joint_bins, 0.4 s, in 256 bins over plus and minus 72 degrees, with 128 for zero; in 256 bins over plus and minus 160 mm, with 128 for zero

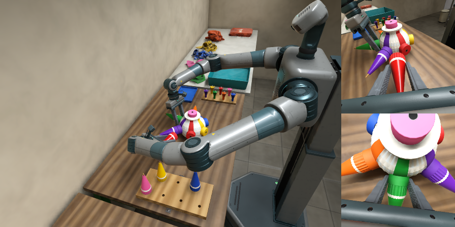R joints 77 13 -91 68 -86 85 -106, 642 -24 66, -24 9 -97, 35 94 0, 55. L joints 75 42 -97 62 -32 81 -108, 625 221 123, -32 -80 -51, -93 37 0, 45. Torso joints 753. Base. Camera 285 1012 930, 30 -75 -59, -94 -34 -5

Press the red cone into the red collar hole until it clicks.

127 142 128 148 126 117 170 98 120 120 130 119 130 128 122 84 128 128 128 128
